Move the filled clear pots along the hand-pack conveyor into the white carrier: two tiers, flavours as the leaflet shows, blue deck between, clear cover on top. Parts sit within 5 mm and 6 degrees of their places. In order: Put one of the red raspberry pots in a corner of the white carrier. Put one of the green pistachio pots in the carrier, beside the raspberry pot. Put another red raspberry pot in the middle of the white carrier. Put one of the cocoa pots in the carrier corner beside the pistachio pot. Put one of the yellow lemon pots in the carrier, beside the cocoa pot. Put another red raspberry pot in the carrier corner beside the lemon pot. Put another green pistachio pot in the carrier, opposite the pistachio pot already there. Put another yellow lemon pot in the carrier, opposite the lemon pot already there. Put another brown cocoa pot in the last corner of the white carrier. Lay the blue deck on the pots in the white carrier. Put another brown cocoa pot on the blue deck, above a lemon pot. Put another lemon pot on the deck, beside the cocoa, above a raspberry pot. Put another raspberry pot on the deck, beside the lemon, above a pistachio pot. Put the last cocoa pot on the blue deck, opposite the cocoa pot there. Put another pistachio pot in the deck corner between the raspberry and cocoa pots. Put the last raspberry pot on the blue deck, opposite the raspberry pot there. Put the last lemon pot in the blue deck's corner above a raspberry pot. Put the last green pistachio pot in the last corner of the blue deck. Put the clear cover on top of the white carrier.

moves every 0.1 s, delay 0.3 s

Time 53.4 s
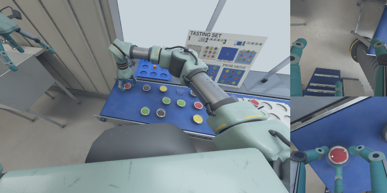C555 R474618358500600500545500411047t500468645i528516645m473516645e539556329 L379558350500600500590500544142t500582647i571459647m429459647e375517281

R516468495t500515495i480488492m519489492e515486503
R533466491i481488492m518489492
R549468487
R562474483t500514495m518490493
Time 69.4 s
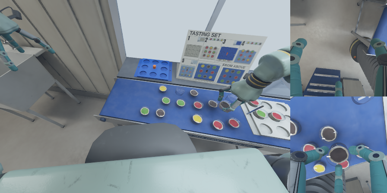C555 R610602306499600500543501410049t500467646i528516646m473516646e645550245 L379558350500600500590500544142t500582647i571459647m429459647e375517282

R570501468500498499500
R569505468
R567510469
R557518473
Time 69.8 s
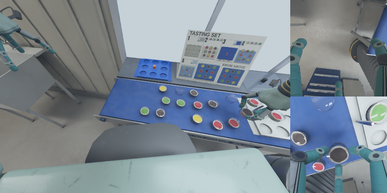C555 R629602297499600500544501410049t500467646i528516646m473516646e644553227 L379558350500600500590500544142t500582647i571459647m429459647e375517282

R544524479e496505482
R527525487e498508493
R513521493
R504513497
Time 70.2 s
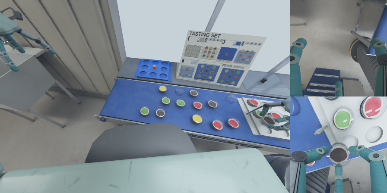C555 R649606288500600500545500411049t500467646i528516646m473516646e642553217 L379558351500600500590500544142t500582647i571459647m429459647e374517282

hold
hold
hold
hold
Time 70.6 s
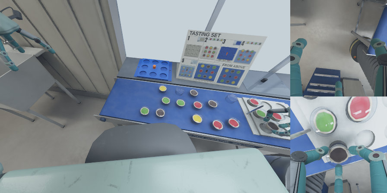C555 R654612285500600500545500411049t500467646i528516646m473516646e642555216 L379558351500600500590500544142t500582647i571459647m429459647e375517282

hold
hold
R498499499
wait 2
R499498499
hold
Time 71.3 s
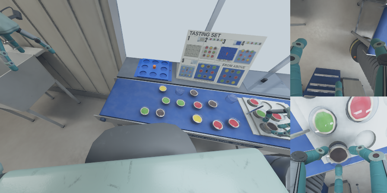C555 R654613285500600500545500411049t500467646i528516646m473516646e642555216 L379558351500600500590500544142t500582647i571459647m429459647e375517282

hold
R499500499
R499502498
R499504498
R500505498
R500505499
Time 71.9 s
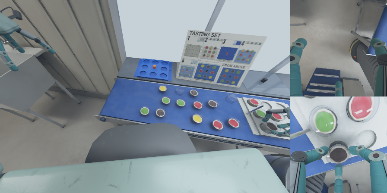C555 R654613285500600500545500411049t500467646i528516646m473516646e642555216 L379558351500600500590500544142t500582647i571459647m429459647e375517282

R500505499
R500505499
R499504499
hold
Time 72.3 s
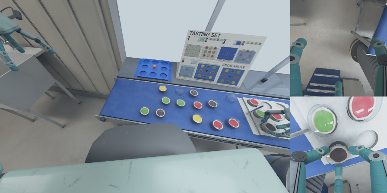C555 R654615285500600500545500411049t500467646i528516646m473516646e642555216 L379558351500600500590500544142t500582647i571459647m429459647e375517282

hold
R500500499
hold
hold
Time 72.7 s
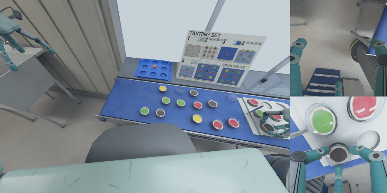C555 R654616285500600500545500411049t500467646i528516646m473516646e642556216 L379558351500600500590500544142t500582647i571459647m429459647e375517282

R500499499t500508498i491494497m508495498
Rt500503499i497498499m503498499
Rt500499500i501500500m499500500
R500498499t500498500i502501500m498501500
R500495499t500497500i503502500m497502500
R499489499t500496500i503502500m497502500
R499479499t500488500i510506500m490506500
R499468499e501492502
R499456499m492504500e502488505
